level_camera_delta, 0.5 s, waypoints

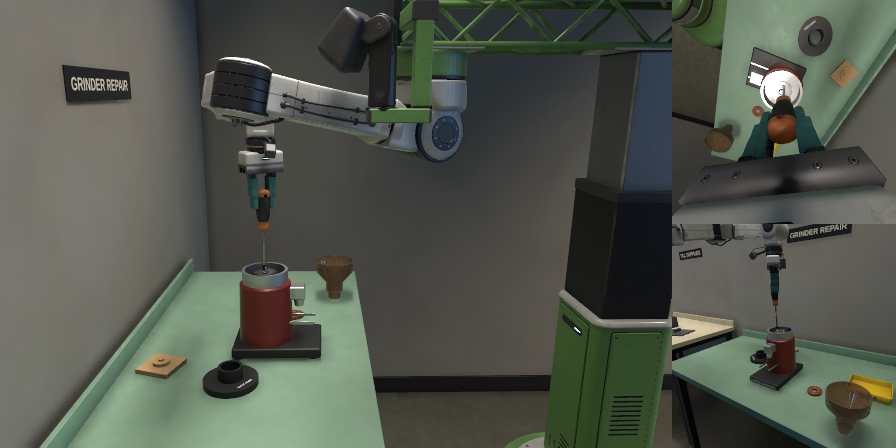R -175 256 1252, 0 100 0, -85 0 -53, 31. Base. Camera 640, 0 24 97, 100 0 0

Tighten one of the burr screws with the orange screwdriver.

R500499501500377500490
